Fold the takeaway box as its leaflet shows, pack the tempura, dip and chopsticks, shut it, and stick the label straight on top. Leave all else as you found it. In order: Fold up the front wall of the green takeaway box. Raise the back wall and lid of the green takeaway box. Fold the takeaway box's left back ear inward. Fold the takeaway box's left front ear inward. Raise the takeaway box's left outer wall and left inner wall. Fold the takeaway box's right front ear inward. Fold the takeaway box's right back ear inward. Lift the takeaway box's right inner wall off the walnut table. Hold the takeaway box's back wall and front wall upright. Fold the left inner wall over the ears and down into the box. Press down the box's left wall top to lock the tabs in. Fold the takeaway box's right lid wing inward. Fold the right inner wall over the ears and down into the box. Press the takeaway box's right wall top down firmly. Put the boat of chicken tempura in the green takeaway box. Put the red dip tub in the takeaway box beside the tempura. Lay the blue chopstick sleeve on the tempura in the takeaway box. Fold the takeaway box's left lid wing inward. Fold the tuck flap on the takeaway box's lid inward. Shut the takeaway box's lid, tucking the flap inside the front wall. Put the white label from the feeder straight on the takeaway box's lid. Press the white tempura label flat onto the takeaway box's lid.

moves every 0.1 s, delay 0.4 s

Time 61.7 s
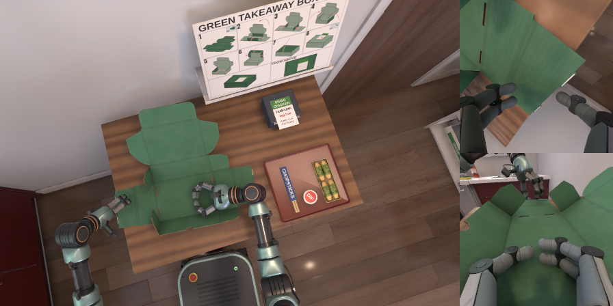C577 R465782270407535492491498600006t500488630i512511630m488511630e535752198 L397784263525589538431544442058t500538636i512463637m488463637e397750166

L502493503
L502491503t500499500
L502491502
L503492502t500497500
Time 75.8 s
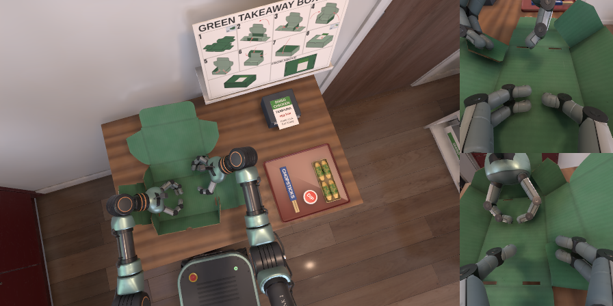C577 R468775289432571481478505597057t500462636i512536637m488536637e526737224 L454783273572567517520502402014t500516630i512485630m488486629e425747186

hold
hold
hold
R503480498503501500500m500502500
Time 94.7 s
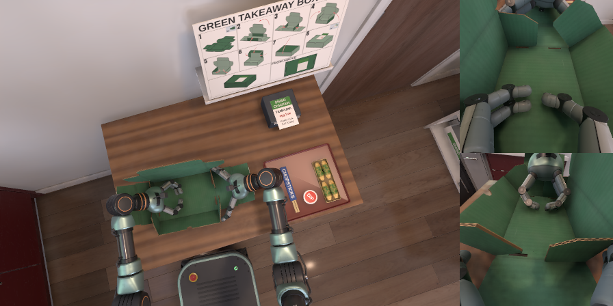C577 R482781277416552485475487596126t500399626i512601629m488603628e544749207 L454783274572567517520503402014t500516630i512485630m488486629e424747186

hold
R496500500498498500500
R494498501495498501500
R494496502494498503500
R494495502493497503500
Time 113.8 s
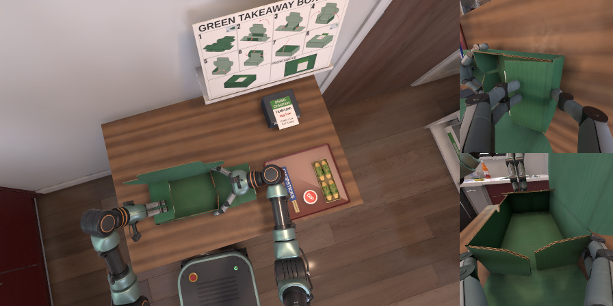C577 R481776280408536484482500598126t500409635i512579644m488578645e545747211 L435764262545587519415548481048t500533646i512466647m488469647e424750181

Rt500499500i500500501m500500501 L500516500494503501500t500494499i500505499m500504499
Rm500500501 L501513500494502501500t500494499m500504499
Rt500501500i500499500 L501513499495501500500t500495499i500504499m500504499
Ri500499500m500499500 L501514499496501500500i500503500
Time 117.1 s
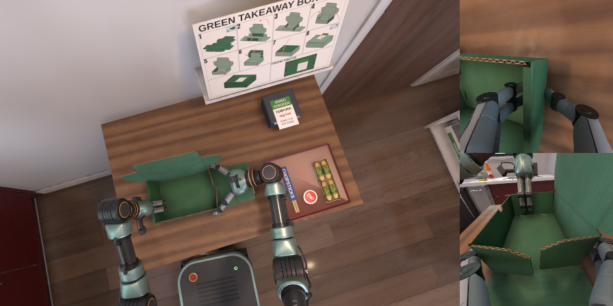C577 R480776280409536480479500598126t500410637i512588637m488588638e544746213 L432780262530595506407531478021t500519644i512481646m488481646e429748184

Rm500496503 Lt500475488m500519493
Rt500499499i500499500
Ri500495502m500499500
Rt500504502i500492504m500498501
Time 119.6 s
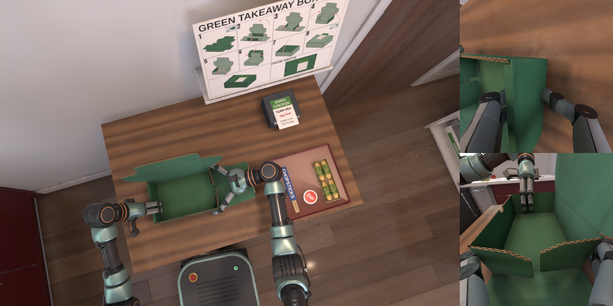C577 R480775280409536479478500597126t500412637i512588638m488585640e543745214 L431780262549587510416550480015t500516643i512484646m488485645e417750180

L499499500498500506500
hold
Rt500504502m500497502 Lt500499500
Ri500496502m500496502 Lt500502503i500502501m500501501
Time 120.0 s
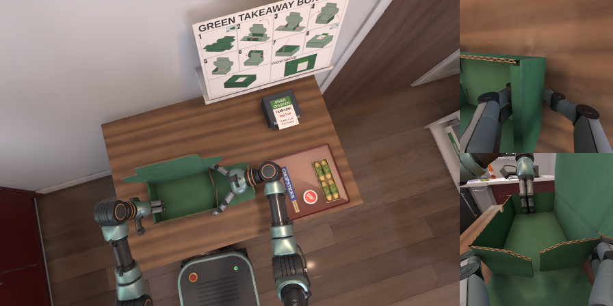C577 R479776280409536479478500597126t500412637i512587638m488584640e543746213 L431781262533594508409533477016t500517642i512483645m488484645e426749182

Lt500501503
Li500503501m500502501
Rt500505502i500496502m500495502 Lt500497501i500504500m500503501
Rt500505503i500495502 Lt500496500i500501500m500504500
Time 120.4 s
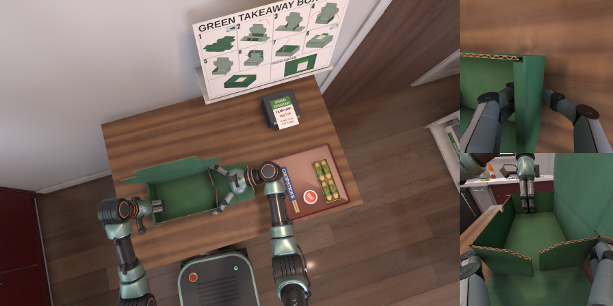C577 R479776280409536479477500597126t500413638i512586639m488583641e543746213 L431781262529595506407530477016t500517643i512483645m488484645e429748184

Rt500506504i500495503m500494503 Lt500498500m500505500
Rt500506504i500495503m500494503 Lt500495498i500505498m500504498
Rt500508504m500493503 Lt500485493i500514495m500512495
Rt500510505i500494503m500492504 Lt500475487i500521491m500519491
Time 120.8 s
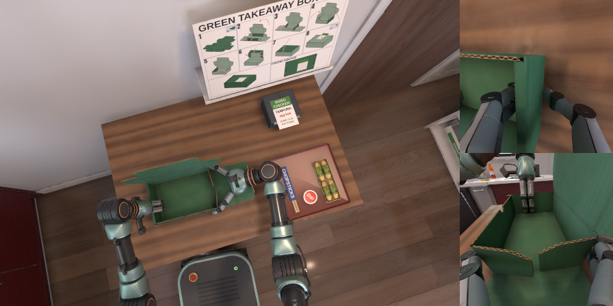C577 R479776280409536479477500597126t500415638i512584640m488582641e543746214 L431781262529595507407530477015t500517645i512485647m488485647e429748184

Rt500511505i500493503m500491504 L500500499t500474485i500522490m500520490
Ri500492504m500490505 Lt500474486
Rt500511506i500492504m500489505 Li500516493m500515493
Rt500512506i500492504m500488505
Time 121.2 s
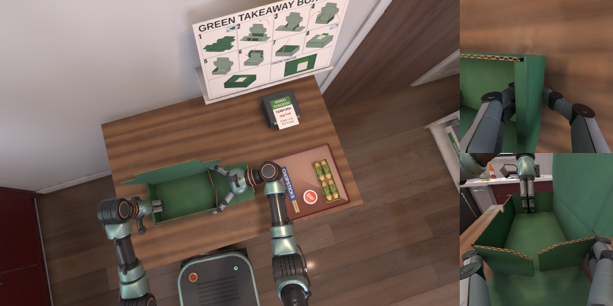C577 R480776280409536479477500597126t500415639i512583641m488582642e543745214 L431781262529595506407530477012t500515645i512487646m488487646e429748184

Rt500513506i500491504m500487505
L501498499501500499500
Rt500511505i500493503m500490504 L501498499502500496500
Rt500509504i500495503 L501498499503500493500
L500498499503500490500
Rt500510505i500494503m500489504 L499498499503500489500
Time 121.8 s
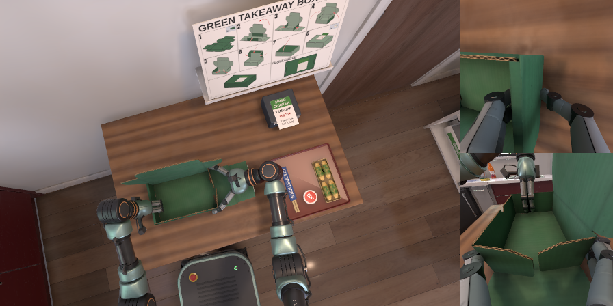C577 R480775280409536479477500597126t500416640i512582641m488581642e543745214 L431781262529595506407530477004t500512644i512491645m488491644e429748184

Rt500512506i500492504m500488505 L499498500503500488500
L500498500503500488500i500518491m500516492
hold
Rt500511505i500493503 L502497499502500497500
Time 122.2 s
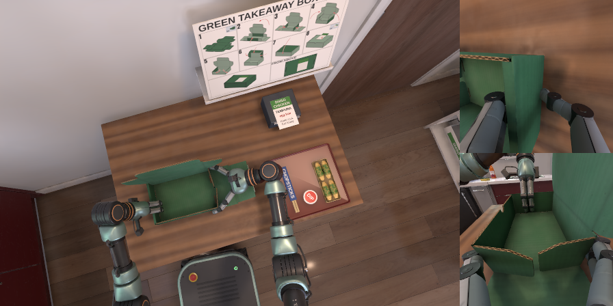C577 R480775280409536479477500597126t500416639i512583641m488581642e543745214 L431781262539592509411540478005t500512643i512491645m488491645e424749182

Rt500510504i500494502m500489504
Rt500509504i500495502m500490504
hold
Rt500516507i500490504m500484506
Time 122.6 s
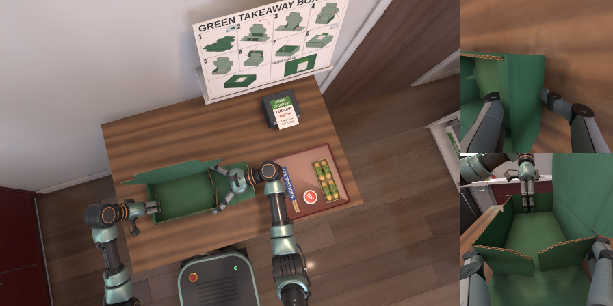C577 R480775280409536479477500597126t500416640i512583641m488581642e543745214 L430781262548587512416549478005t500512643i512490646m488490645e418750180

Rt500523509i500485506m500478507 Lt500482491i500514493m500513494
Lt500494498i500505498m500504498
Rt500523509 Lt500501500i500499500m500499500
Rt500523509 L501496500t500502500i500498500m500498500
L501494500t500502500i500496500m500496500
L500491499t500502500i500496500m500496500
Rt500521508i500488505m500480507 L500487499500500500500t500506500i500491500m500491500
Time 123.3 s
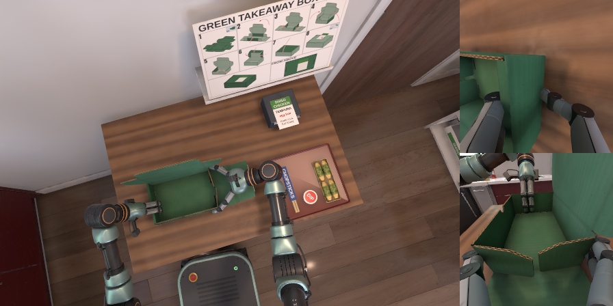C577 R480775280409536479477500597126t500417640i512581641m488580642e543745214 L430781262548587512416549479006t500513643i512490646m488490645e418750179

Rt500519508i500489505m500481507 L499476501501498506500t500507501m500492501
Rt500518507i500490504m500482506 L498465503502497512500t500507501i500493501
Rt500517507i500491504 L497464506504497507500t500502501m500496501
Rt500516507i500492504m500483506 L496468508505497500500t500499500
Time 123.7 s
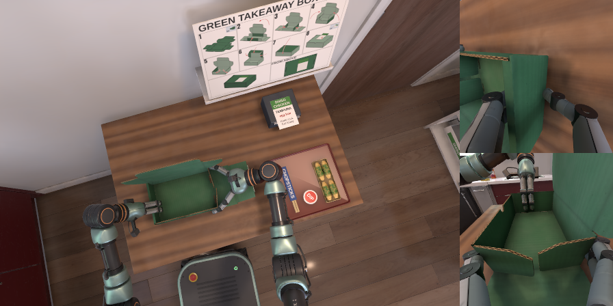C577 R480775280409536479477500597126t500417640i512581641m488580642e543745214 L431779262549586513417551479015t500519645i512487646m488487645e417750180

L491481504i500499500
L488492498501500499500t500498500
L488500496
L490503496499501500500
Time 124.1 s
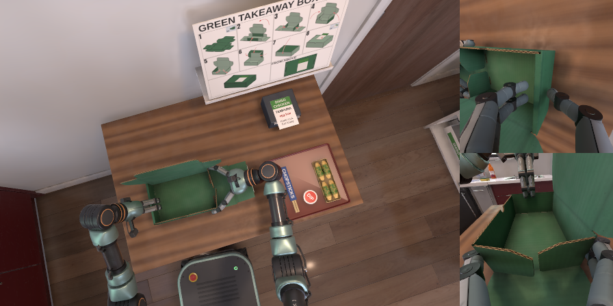C577 R480776280409536479477500597126t500417640i512581641m488581642e543746214 L430766264540590517413543478030t500526646i512479647m488479646e421748184

Rt500514506i500492503m500484506 L494506498498501501500
Ri500493503 L498507499498501502500
L501505499
Rt500515506m500483506 L501501499
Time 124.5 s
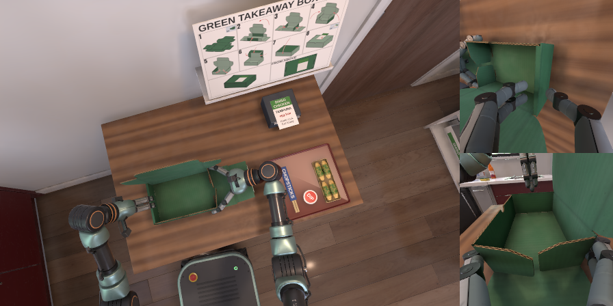C577 R479776280409536479477500597126t500417640i512582641m488581642e543746214 L426761265541589520414545478028t500524645i512478647m488478647e416748184

Rt500516507i500492504m500482507
Rt500517507i500491504m500481507
Rt500520508i500489505m500478508
Rt500519508
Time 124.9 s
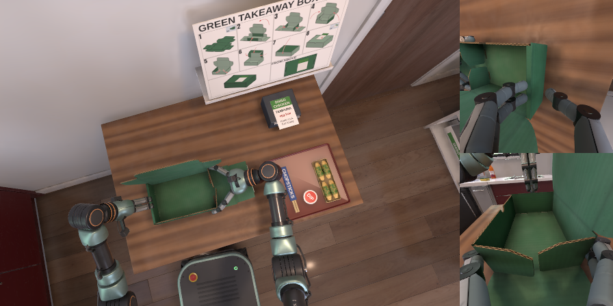C577 R479776280409536479477500597126t500417640i512582641m488581642e543746214 L424765265540590517413543478028t500523646i512478647m488478647e415748185

hold
Rt500518507i500491504m500479507 L499499499
Rt500516507i500492504m500481507
Rt500514506i500494503m500482506
Rt500513506m500483506
Rt500512506i500495503
Rt500511505i500495502m500484506 L500501499
Ri500496502m500485506 L500503499
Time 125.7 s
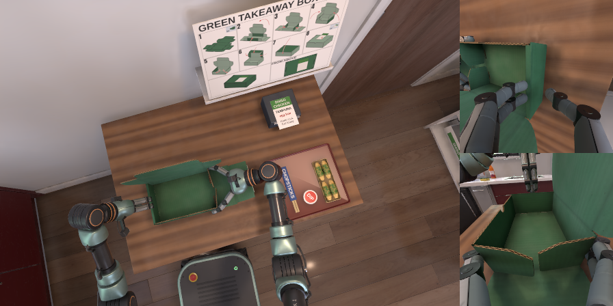C577 R479776280409536479477500597126t500417640i512582641m488581642e543746214 L424765265540590517413543478028t500523646i512478647m488478647e415748185

Rt500511505i500497502m500486506 L500505499
Rt500510505 L500506499
Rt500511505i500496502m500485506 L500507499
Rt500510505 L500510499
Rt500508504i500497501m500487505 L500512499
Rt500507503 L500514499
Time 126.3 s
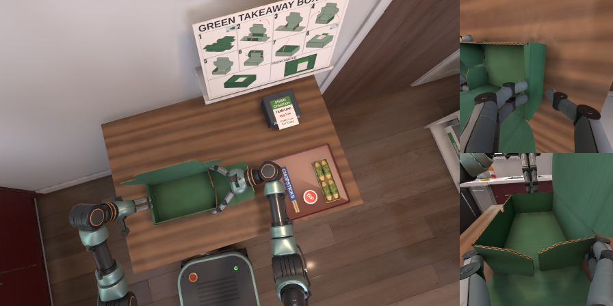C577 R479776280409536479477500597126t500416640i512583641m488581642e543746214 L424766265540590517413543478028t500523646i512478646m488478647e415748184

Rm500488505 L501517499i500502502
Rm500487505 L501518499
Rt500509505i500495503m500484506 L501519499i500503503m500501501
Rt500513506i500491504m500480507 L501519499i500504503
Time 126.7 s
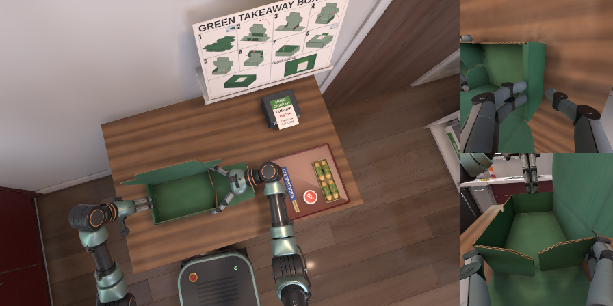C577 R480775280409536479477500597126t500416640i512584641m488582642e543745214 L424766265541589518413544479029t500523646i512476645m488478646e414748184

Rt500515506i500490504m500479507 L501520499i500505504
Rt500513506i500492504m500481507 Lm500502502
Rt500511505i500494503m500483506 Li500506504m500503502
Rt500512505m500481507
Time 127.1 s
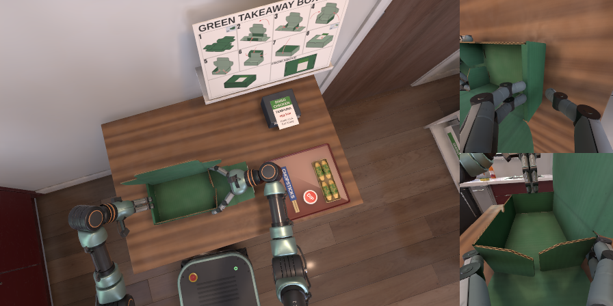C577 R480775279409536479477500597126t500417640i512584640m488582642e543745214 L424767265542589519413546479030t500523646i512475645m488477646e413748183

Li500507504
Rt500511505
Rt500510505i500494503 Li500507503m500503500
Rt500511505i500493503 L501517499i500507503
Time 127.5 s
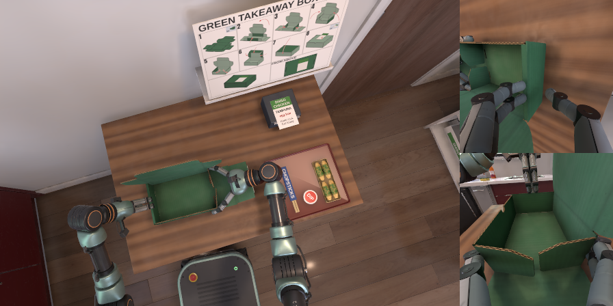C577 R480775279409536479477500597126t500417640i512583641m488582642e543745214 L423767265543588519414546480030t500523646i512475646m488477647e413748183

Rt500511505i500494503 L500509498
L500505498i500508503
Rt500510504i500496502m500482506 L502506498i500508501
L503507498m500502499
Lm500499499
Rt500515507i500492504m500480507 Li500506499
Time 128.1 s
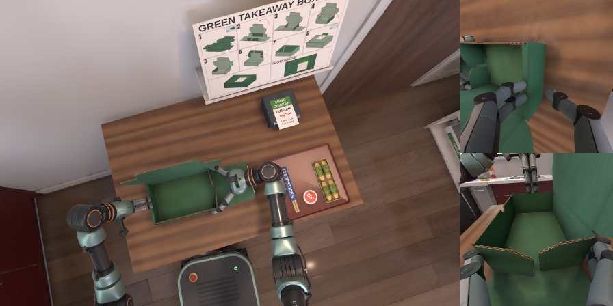C577 R480775280409536479477500597126t500417640i512583641m488581642e543745214 L423766264543589518414546479029t500523646i512476648m488478648e413748184

Rt500520508i500489505m500476508 Li500505499m500498500
Rt500522508i500488505m500475508 Li500505498
Rt500520508i500489505 L500509498
Rt500519508i500491504m500476508 L500512498i500504499
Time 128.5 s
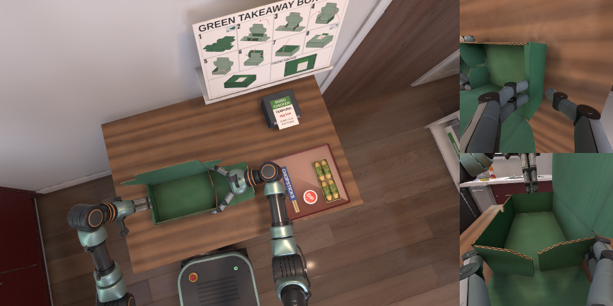C577 R479775280409536479478500597126t500417639i512583641m488580642e543746214 L424765265541589518413545478027t500523646i512479649m488480647e414748184

L500514498
Rt500517507i500492504m500478508 L500516498
Rt500514506i500494503m500480507 L500518498
Rt500512505i500495502m500481507 L500519498
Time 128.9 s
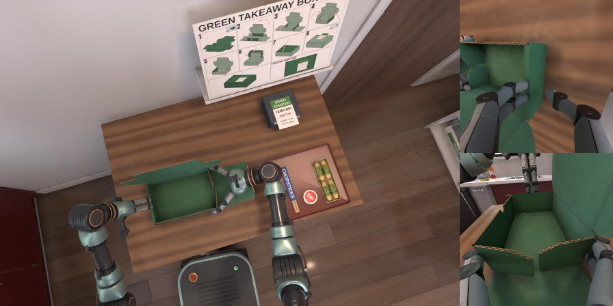C577 R480775280409536479478500597126t500417640i512582641m488580642e543746214 L424766265541589518413544478027t500523646i512479647m488478647e414748184

Rt500510505i500496502m500482507 L500520498
Rt500509504i500497501m500483506 L500521498
Ri500496502m500481507 Li500507502
Rm500482507 L501521498i500508503m500502501
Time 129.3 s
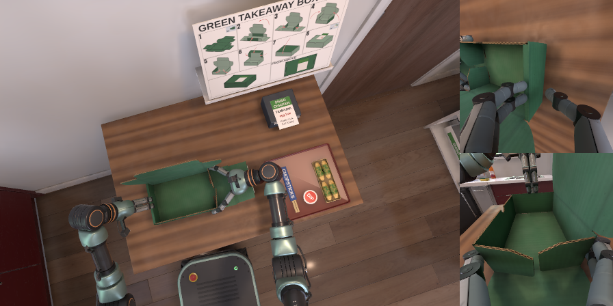C577 R480775280409536479477500597126t500417640i512583641m488581642e543745214 L424766265542589519413545479029t500523646i512477645m488478646e414748183

Rt500510505m500481507 L501522498
Rt500514506i500493504m500478508 Li500509503
Ri500492504m500477508 Lm500503501
Li500510503
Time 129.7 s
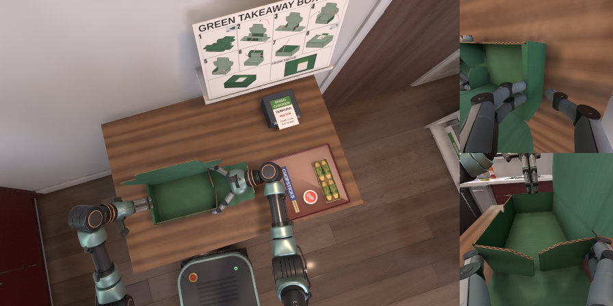C577 R480775279409536479478500597126t500417640i512583641m488581642e543745214 L424767265543588519414546480030t500523646i512476645m488476646e413748183

Rt500512505i500494503m500479507 L501522498
Rt500511505 Li500510503
Ri500495502 Lm500503500
Li500511503m500504500
hold
L501517497496499504500
L500507496495499504500
L502501497i500511502
Rt500514506i500494503m500478507 L505499498498499505500m500501499
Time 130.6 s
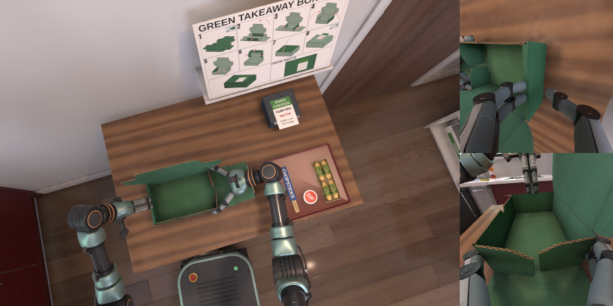C577 R480775279409536479478500597126t500417640i512583641m488581642e543745214 L424766265543588519414547480029t500523646i512476646m488477647e413748183

Rt500517507i500493503m500477507 L509500498i500509499m500499499
Rt500518508i500492504m500476508 L511504498499500503500i500506498m500498500
L510512496498501503500i500501498m500498500
Rt500519508 L507523494497501505500i500497500
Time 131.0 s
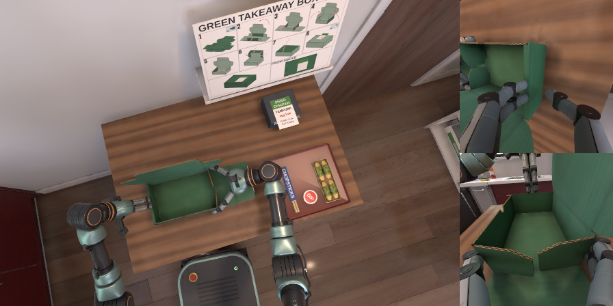C577 R479776280409536479477500597126t500416639i512582641m488580642e543746214 L424765265542589516414545477027t500523646i512479649m488480647e413747185

Rt500517507i500494503 L505533492495500507500i500493502
Rt500515506i500495502m500479507 L503540491495500508500i500493503
Rt500513506i500497502m500480507 L502528495496501508500t500498499i500502499m500501499
Rt500511505i500498501m500482506 L503520497495501508500t500494498i500503498m500504499
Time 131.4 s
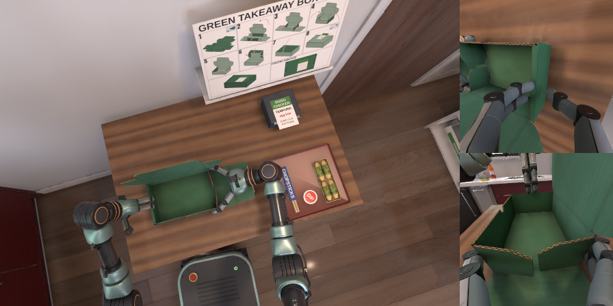C577 R480775280409536479477500597126t500416640i512582641m488580643e543746214 L427765265538591516412541477022t500523646i512489645m488479647e419747186

Rt500513506i500496502m500480507 L503513498496500506500t500487496i500511496m500509497
Ri500496502m500481507 L501507499t500480492i500517494m500516495
Rt500512505i500497501 L500504498t500477489i500521491m500519492
Rt500511505m500482506 Lt500484491i500518492m500515494
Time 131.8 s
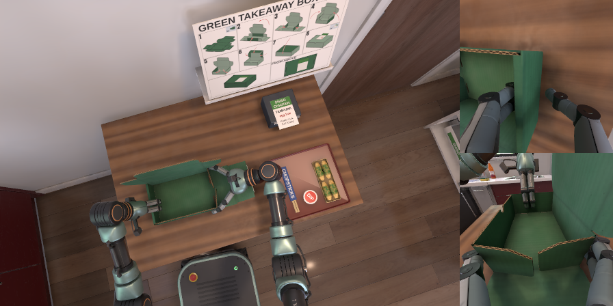C577 R479775280409536479477500597126t500416640i512582641m488580643e543746214 L428778262529595509408531475026t500523645i512481647m488479646e427749183

Ri500498501m500483506 L498501498t500484492i500520492m500516494
Rt500513506i500497502m500481507
Rt500516507i500495503m500479507 Lm500515494
hold
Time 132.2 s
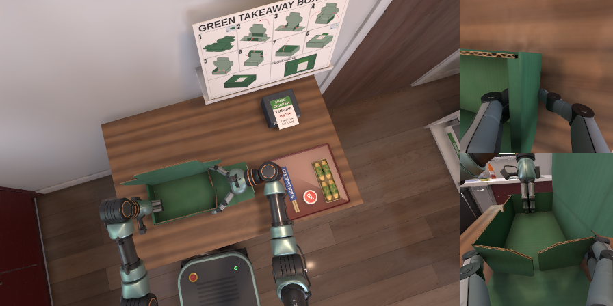C577 R479775280409536479477500597126t500416640i512582641m488580643e543746213 L429782262524597506407525474004t500509641i512488645m488487644e430748184

Rt500515506i500495502 L498502499500500499500
Rt500513506i500496502m500480507 L498501498501500496500
Rt500512505i500497501m500481506 L497501498501500494500
L497501498501500494500
L498501498501500495500
Rt500514507i500496502m500480507 L498501499501500497500
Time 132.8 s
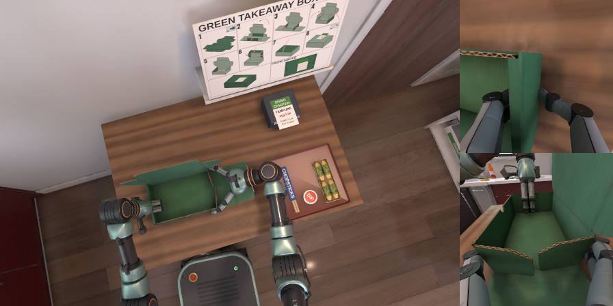C577 R479775280409536479477500597126t500417640i512583641m488580643e543746213 L429782262525597506407525474003t500509641i512489645m488488644e430748184

Rt500518508i500494503m500477508
Rt500520508i500492503m500476507
Rt500518508i500494503m500477508
Rt500514506i500497501m500480507 L499500499t500492497i500511496m500508497
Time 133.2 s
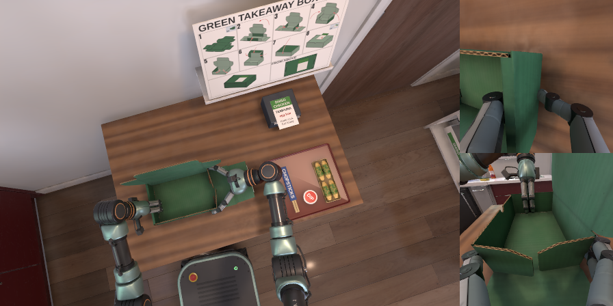C577 R479775280409536479477500597126t500416639i512582641m488580643e543746213 L429782262532594508409533475003t500508641i512488646m488488644e425749183

Rt500513506i500498501m500481507 Lt500501500i500501500m500501500
Rt500512505m500482506 L499499499t500501500i500499500m500499500
Rt500511505i500498501 L499498499t500503500i500497500m500497500
Rt500510505m500483506 L499495499t500503500i500497499m500497499
Rt500512505m500483506 L499489499t500504500i500497499m500497499
Rt500506503i500499501m500492504 L499479499502500499500t500502500m500498499
Rt500501500i500499500m500501500 L498468501506500498500i500498500m500498500
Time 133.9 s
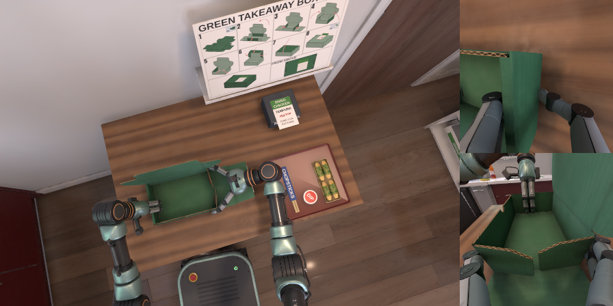C577 R479775280409536479477500597126t500416640i512582641m488580643e543746214 L429782262533594508409534475006t500510641i512487646m488486645e425749182

Ri500499500m500499500 L497462504508500496500
Ri500499500m500498500 L497463507507499493500
Rt500501501m500498501 L495472506505499493500i500501500m500501500
Rt500500501i500501500m500497502 L492485501t500503501i500498500m500500501
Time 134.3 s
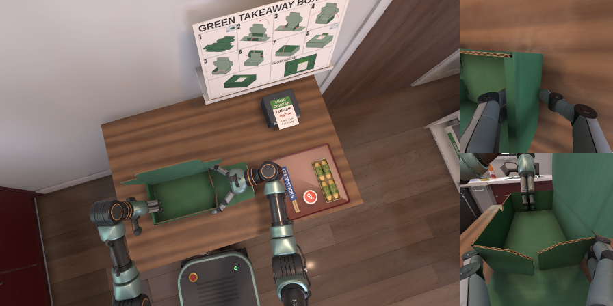C577 R479775280409536479477500597126t500416639i512583641m488580643e543746214 L429778262534594509410535475014t500513641i512483646m488482645e424749183

Rt500507504i500496502m500492504 L490497497t500506503i500497501m500499502
Rt500514506i500490504m500486505 L491502497t500507503m500498501
Rt500511505i500493503m500490504 L494505498499501500500t500506503m500498501
Rt500507504i500496503m500492504 L498507499498501501500t500504501m500498500
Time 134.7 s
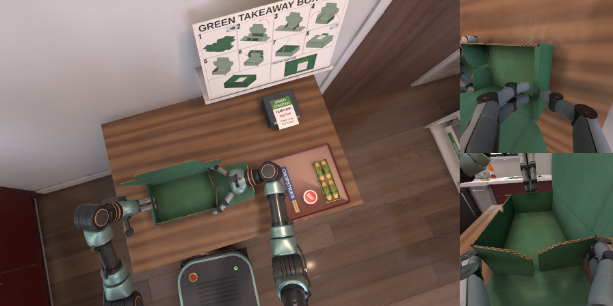C577 R479776280409536479477500597126t500415638i512583640m488582642e543746214 L427763265541589519413544478015t500513641i512482646m488481645e418748185

Rt500506503i500497502m500492504 L500505499t500503501i500499500
Ri500495502m500491504 L501502499
Rt500505502i500497501m500493503
Rt500503502i500499501m500495503
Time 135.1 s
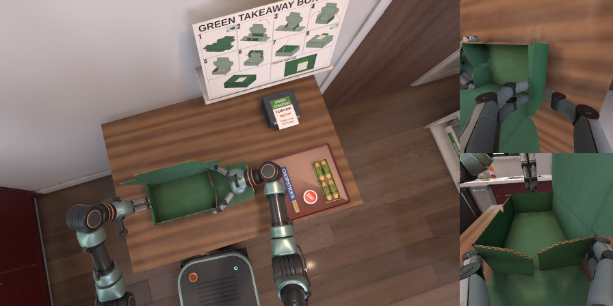C577 R479775280409536479477500597126t500416639i512581641m488581642e543746214 L424763264541589518413545479023t500520644i512479647m488480646e414748184

Rt500502501i500501500m500496502
Rt500503502i500500501
Rt500502501i500499500m500496501
Rt500501501i500499500m500497501
